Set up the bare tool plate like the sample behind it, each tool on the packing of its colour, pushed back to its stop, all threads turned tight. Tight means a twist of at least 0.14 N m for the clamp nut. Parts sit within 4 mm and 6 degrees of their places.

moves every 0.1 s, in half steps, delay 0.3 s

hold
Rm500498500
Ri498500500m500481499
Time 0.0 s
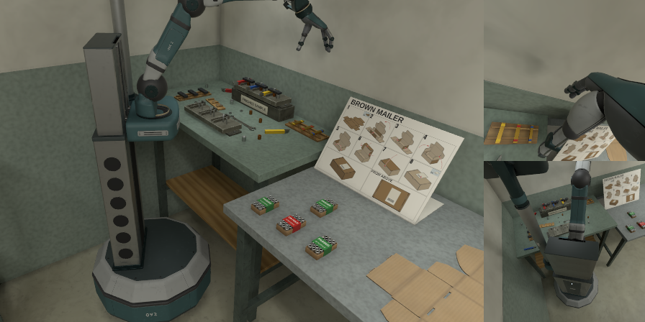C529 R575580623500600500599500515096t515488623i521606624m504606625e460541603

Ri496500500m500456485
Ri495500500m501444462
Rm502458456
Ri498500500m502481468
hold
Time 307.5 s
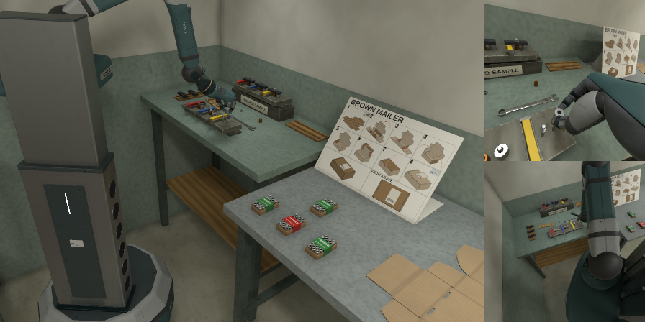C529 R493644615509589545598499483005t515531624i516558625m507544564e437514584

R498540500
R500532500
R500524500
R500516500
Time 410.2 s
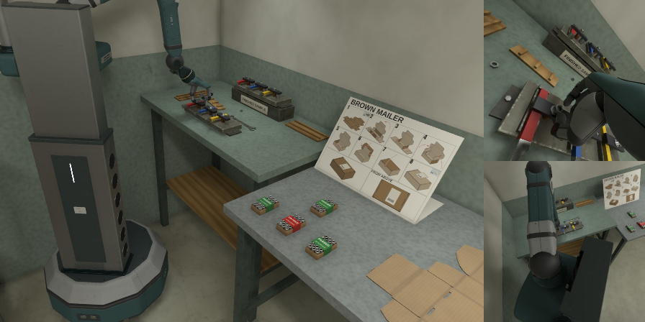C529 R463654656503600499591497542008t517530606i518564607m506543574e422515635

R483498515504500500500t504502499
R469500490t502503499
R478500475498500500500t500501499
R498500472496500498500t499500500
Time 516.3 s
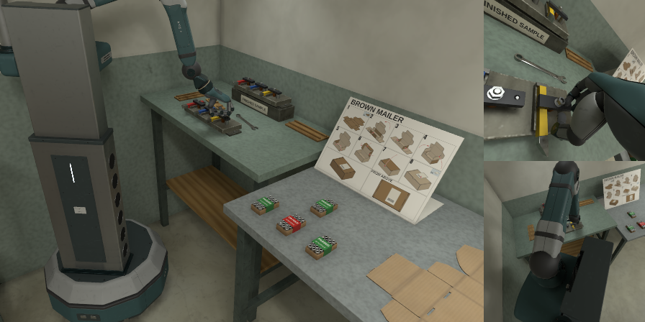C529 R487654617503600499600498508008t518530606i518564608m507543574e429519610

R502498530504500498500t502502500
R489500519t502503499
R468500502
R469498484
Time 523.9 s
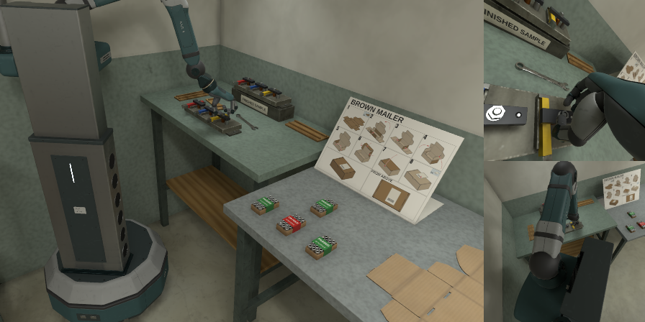C529 R491654623503600502600497508010t517529608i518564608m507543574e430520613

R498500468t499500500
R498502464496502502500i499496499
R515500477i500495499
R536498498i500496499
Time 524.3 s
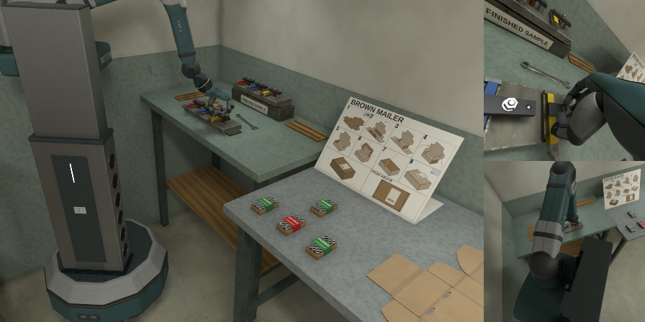C529 R486654622504600501600496509009t518531606i518567609m507543574e429518612

R531500516502500500500i500499499
R510502525
R502498530504500498500t501501500i500501500
R502498530504500498500t503501500
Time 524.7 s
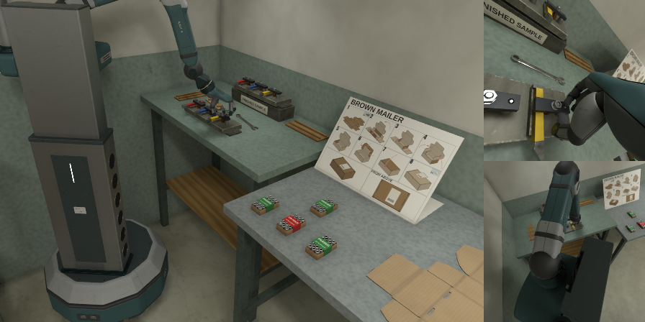C529 R490654617503600499600497508007t517531606i518563608m507543574e430519610

R489498519t504502499
R468500502t502502498
R469500484498500500500t501501499
R488500475496500500500t499500500
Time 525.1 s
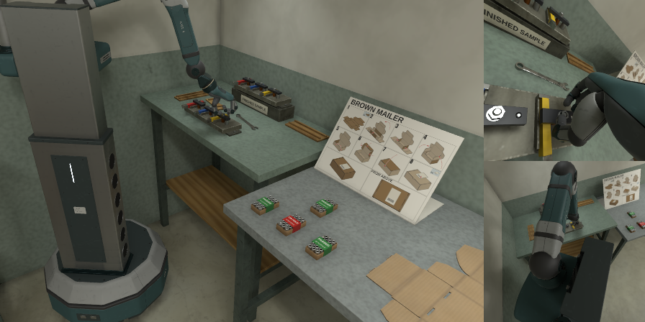C529 R491654623503600502600497508009t517529608i518563607m507543574e430520613

R498500468496500502500
R498502466496502502500
R515500479i500495499
R534500498i500496499
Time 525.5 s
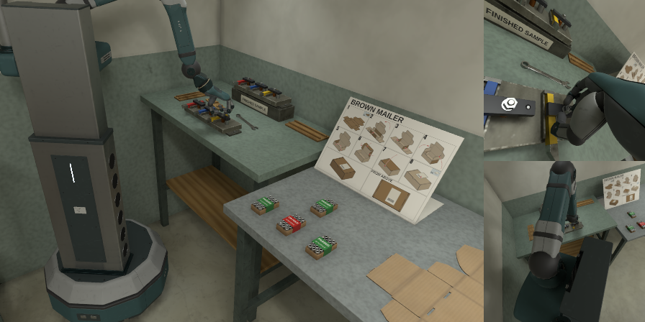C529 R487654622504600501600496509009t518531606i518567609m507543574e429518612

R529500514500500500500i500499500
R510500525504500500500
R502498530i500501500
R502498530504500498500t503501499
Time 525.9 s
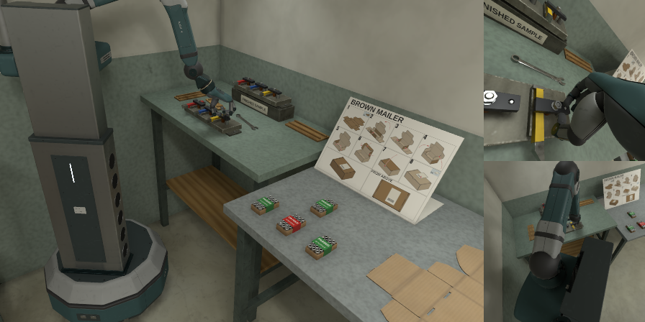C529 R490654617503600499600497508008t517530606i518563608m507543574e430519610

R487500519t504502499
R468500502t503503498
R471498484498500500500t501501499
R488498475496500500500
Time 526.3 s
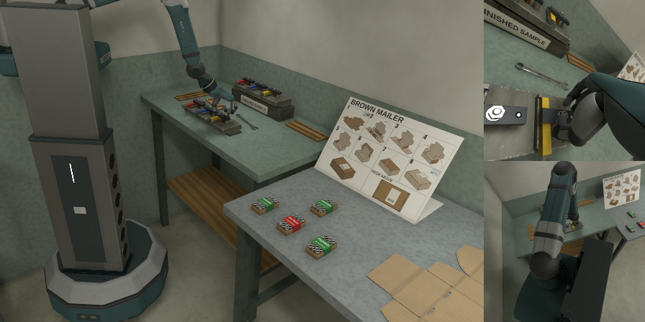C529 R491654623503600502600497508009t516529608i518563608m507543574e430520613

R498502468496500502500t499499500
R498502466496500502500i500496499
R515500479i500495499
R534498498i500496499
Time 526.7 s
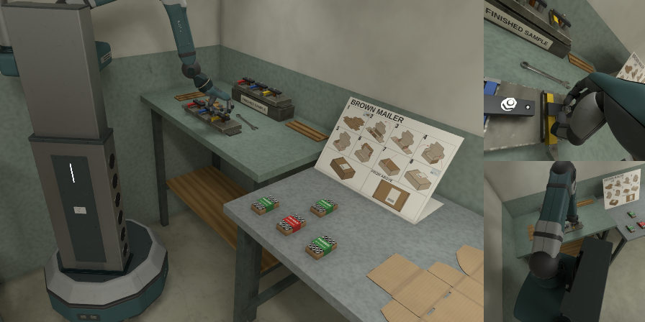C529 R487654622504600501600496508009t519531606i518567609m507543574e429518612

R531500514502500500500i500499499
R512502525504500500500i500501500
R502498530504500498500t501501500
R502498532504500498500
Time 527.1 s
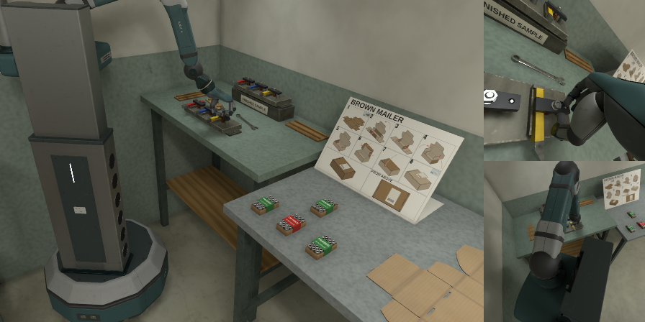C529 R490654617503600499600497508008t518530606i518563608m507543574e429519610

R487498521t504503499
R468500502t503503498
R469500484t501501499
R490500473496500500500
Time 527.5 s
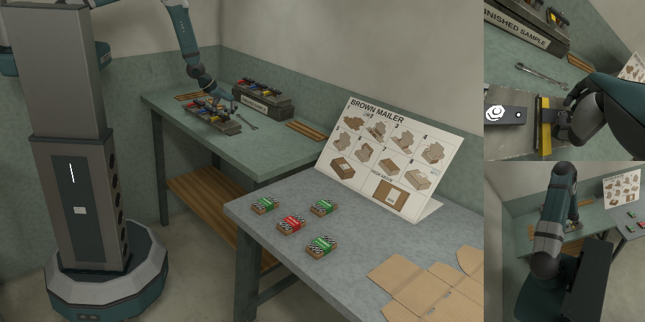C529 R491654623503600502600497508010t516529608i518563608m507543574e430520613

R506500468t499499500
R508502466496502502500i500496499
R505500478
hold
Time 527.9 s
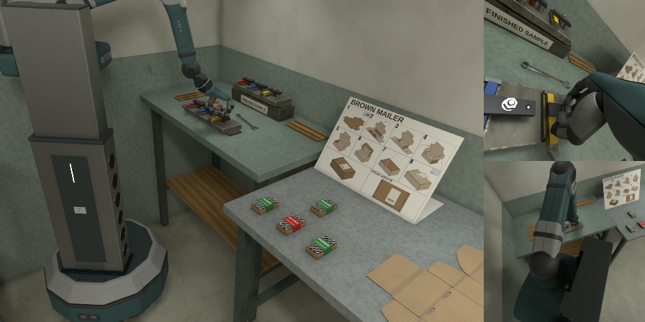C529 R487654622504600501600496509009t519531606i518566609m507543574e429518612

hold
R512500503i500501500
R522500505
R517502515502498500500
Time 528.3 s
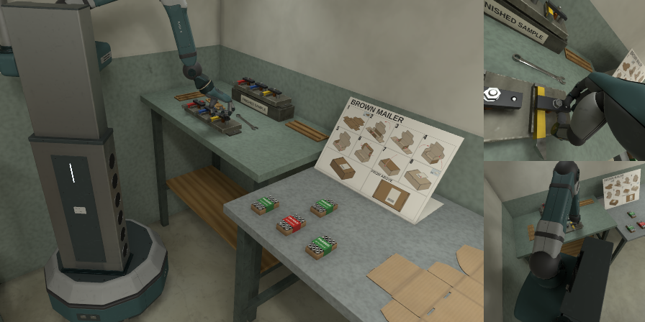C529 R488654617503600499600497508008t518530606i518563608m507543574e429519610

R508500525
R502500530504500500500
R504500530504500498500t504501500
R491500517
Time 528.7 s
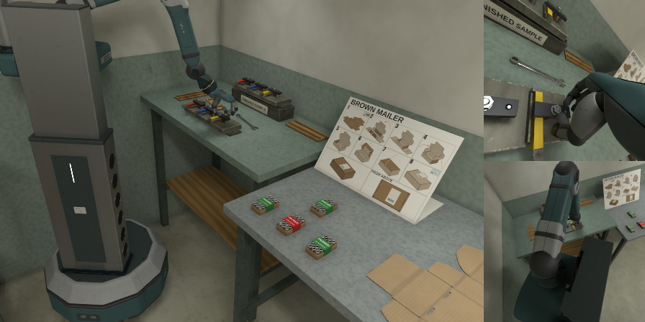C529 R491654618503600499600497508008t516530606i518564608m507543574e430520610

R476500502t502502499
R475500486t500501500
R487500477498502500500
R498500472496500502500t499500500
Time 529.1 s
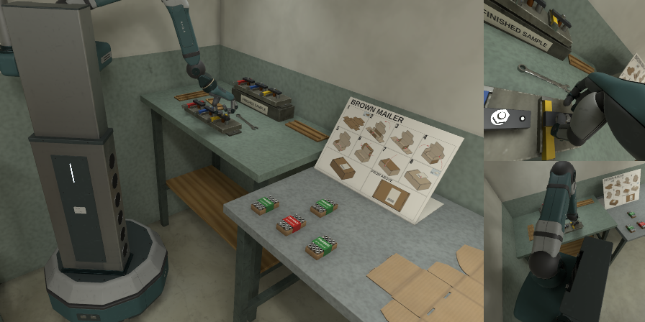C529 R490654624503600502600497509009t518530607i518564608m507543574e429520613

R500500470496500502500i500497499
R513500481
R526500498i500497499
R523500513i500499500
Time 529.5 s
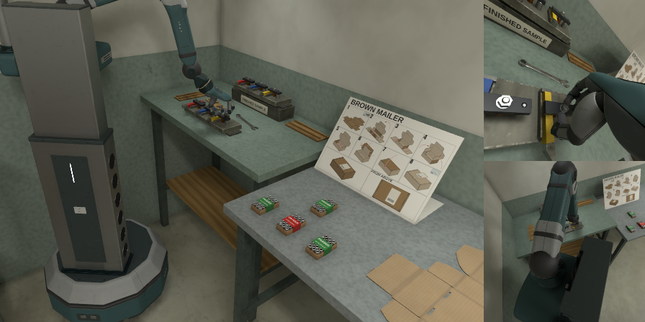C529 R487654620503600500600497508009t518531607i518566609m507543574e429519611

R511500523502500500500
R504500528504500498500i500501500
R504500528504500498500
R491500517t503502499
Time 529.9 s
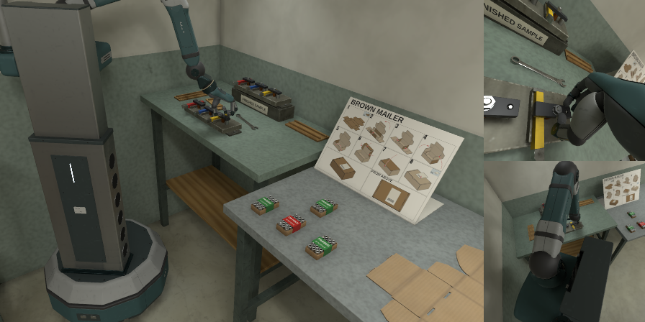C529 R491654619502600499600498508009t516530607i518563608m507543574e430520610

R478500503
R477500487
R487498477498500500500t499500500
R502500472496500500500t499500500
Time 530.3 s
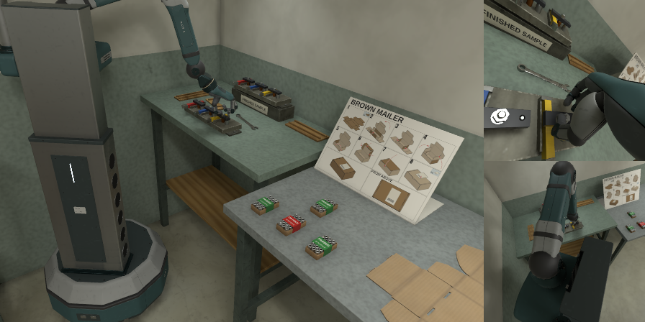C529 R490654624503600502600497509009t517530607i518564608m507543574e429520613

R506502468496500502500
R505500478i500497500
Ri500499500
R500500500
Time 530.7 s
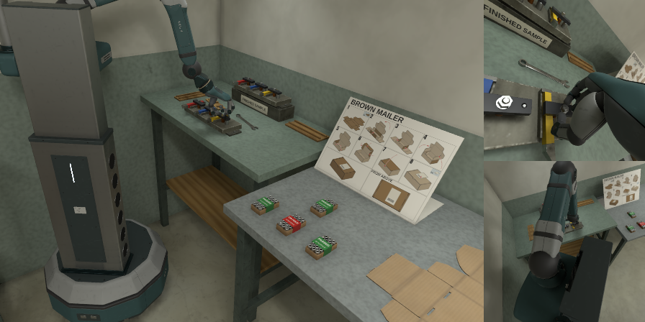C529 R487654620503600500600497508009t518531606i518565608m507543574e429519611

hold
R500498498t500496500i500503500
R500488500
R504478498500500500500t500497500
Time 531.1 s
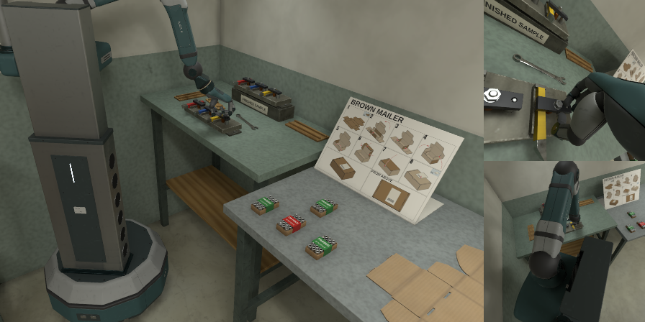C529 R488654617503600499600498508008t517531606i518563608m507543574e429519610

R523474491500504500500
R545476483502506500500
R560484476502508502500
R566492474504510502500
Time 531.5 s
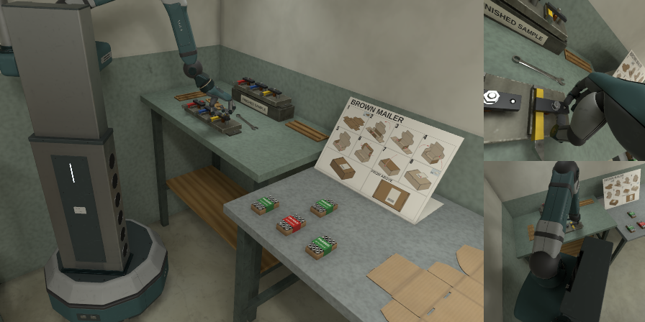C529 R488652617503600499600498508012t517527606i518566608m507543574e428517610

R560496478504508502500
R547496481502506502500
R533498484
R523498489500504500500
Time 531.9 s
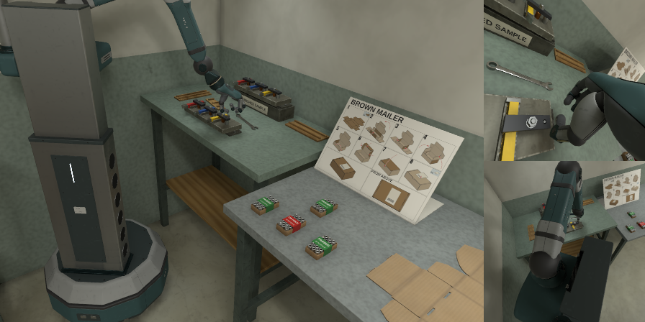C529 R500648613501600501600499502013t517527606i518566608m507543574e429518607

hold
hold
hold
R500500500 B498500504
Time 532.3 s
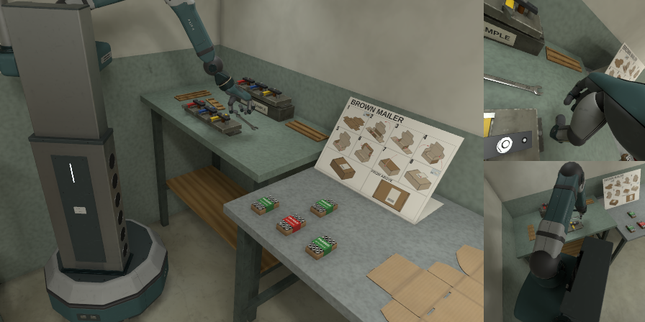C529 R508648610500600501600500499013t517527606i518566608m507543574e431521605

B491500514
R500500498500500500500 B482500530
R498500498 B473499545
B465498558
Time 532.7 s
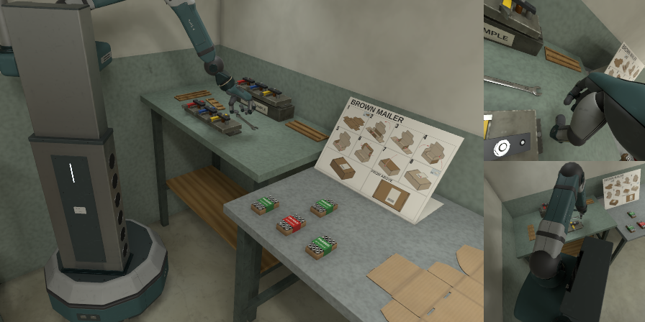C529 R508648610500600502600500499013t517527606i518566608m507543574e431522605

R500500502 B460498566
B457497570
B457497572
B459497568
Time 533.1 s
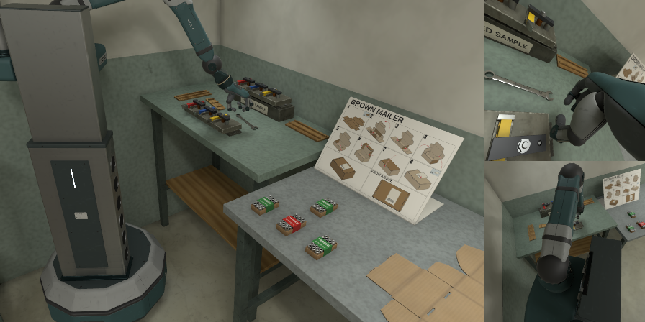C529 R504648618500600502599500511013t517527606i518566608m507543574e428522604

B463498560
B469498550
B476499538
B485499523
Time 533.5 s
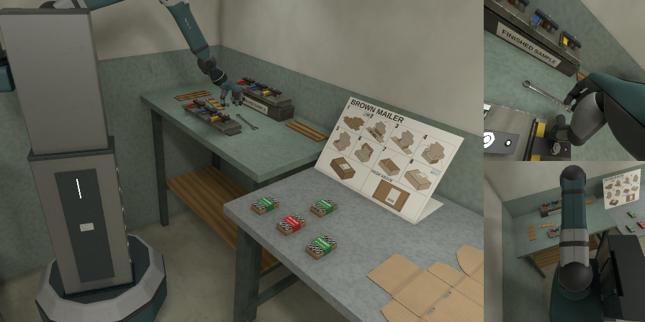C529 R497648632500600502595500532013t517527606i518566608m507543574e425522602

R500500500
R500500500 B499500497
B500500492
hold
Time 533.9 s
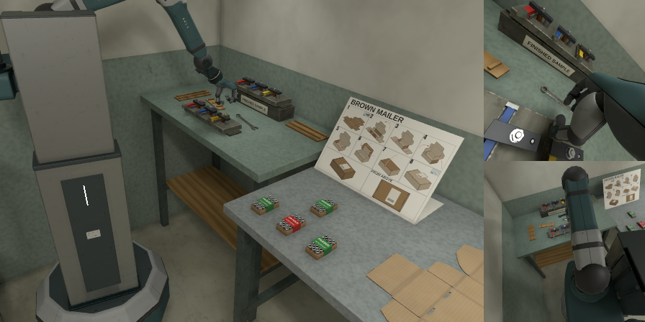C529 R491648638499600502590500543013t517527606i518566608m507543574e424522600

hold
hold
R500490500 B500500500
R504484500
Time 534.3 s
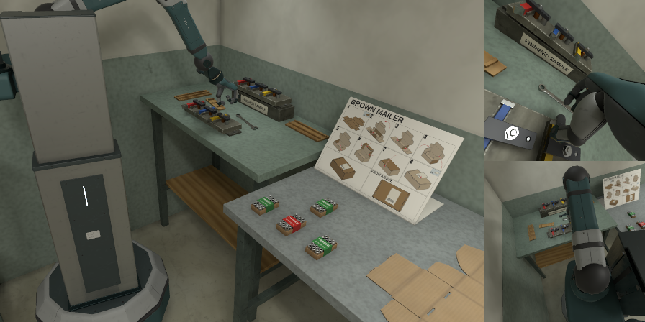C529 R493648635499600501591500541013t517527606i518566608m507543574e425522598

R520494501500502500500
R538512504502504502500
R554532505502506504500
R560544504502506502500
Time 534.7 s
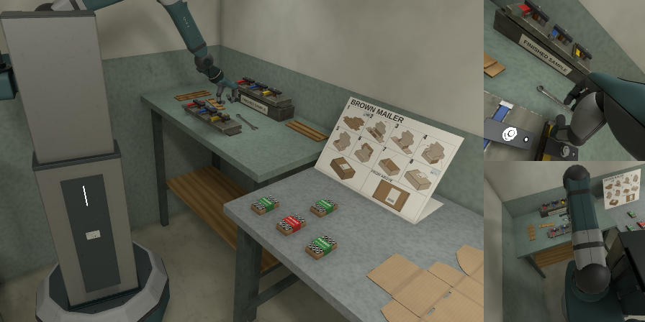C529 R493646635499600501591500541013t517527606i518566608m507543574e424520598

R556546504502506502500
R550542503502506502500
R542534503
R532528502502504500500
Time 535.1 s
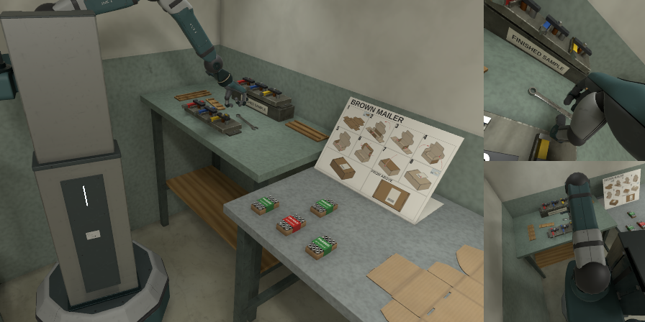C529 R503652637498600502593502538013t517527606i518566608m507543574e428530598

R522520501
R516512499
R508506499
hold
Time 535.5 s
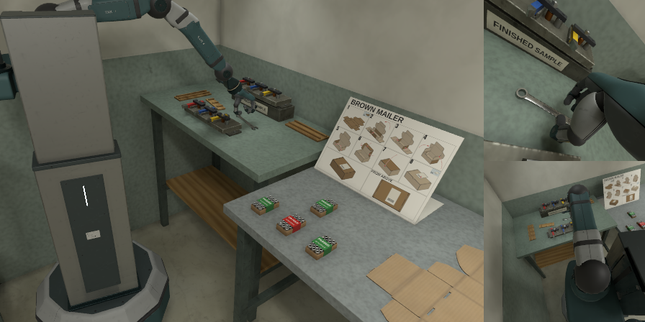C529 R512660638496600503594503534013t517527606i518566608m507543574e432543598

R500500500500500500500
hold
hold
R502506498
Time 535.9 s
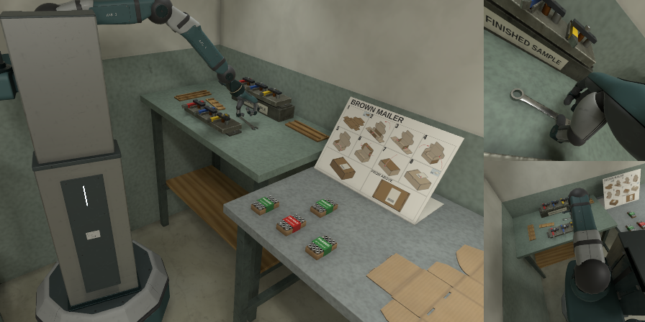C529 R514661638496600503594503534013t517527606i518566608m507543574e432547598

R502514498
R502524498
R502528498
R502526498
R500520498
